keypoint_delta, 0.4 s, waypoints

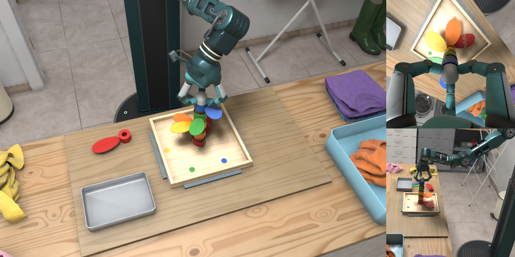R 43 738 682, 0 100 1, 88 -1 48, 28, tips 0 -23 136, 19 11 136, -19 11 136. Camera 966, 2 78 62, 100 -3 0

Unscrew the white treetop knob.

R500499501537500489461500508t500510495i487492492m512493492
